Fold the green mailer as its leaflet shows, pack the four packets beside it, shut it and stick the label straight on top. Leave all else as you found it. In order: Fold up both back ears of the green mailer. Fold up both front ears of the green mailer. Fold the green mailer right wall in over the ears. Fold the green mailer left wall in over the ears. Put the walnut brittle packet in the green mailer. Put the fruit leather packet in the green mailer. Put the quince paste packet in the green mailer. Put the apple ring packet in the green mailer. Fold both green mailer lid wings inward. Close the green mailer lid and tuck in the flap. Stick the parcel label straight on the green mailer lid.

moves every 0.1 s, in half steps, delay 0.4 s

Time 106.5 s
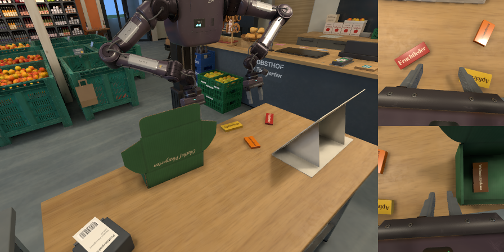C531 R508620467520593469416500446024e411542486 L593620522520593468416499445074e629516584

hold
hold
hold
hold
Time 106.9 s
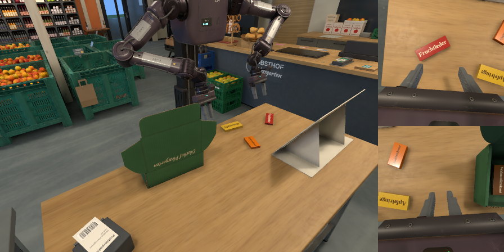C531 R520620474522593470420500441024e424541488 L601620534522593469420499440074e635516602

hold
hold
hold
hold
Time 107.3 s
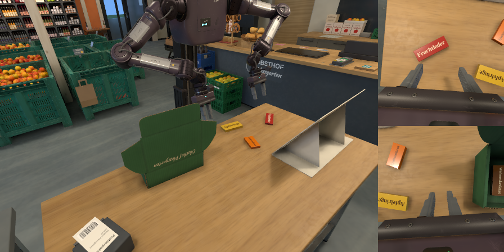C531 R519620473523593470420500441024e424542488 L600620533522593470420500440074e634516603

R540510503500510500540 L512510503500522500500
R582518509500518500540 L528518507500544500500
R603520513500520500540 L535522510500550500500
R601520512500520500540 L535522510500550500500
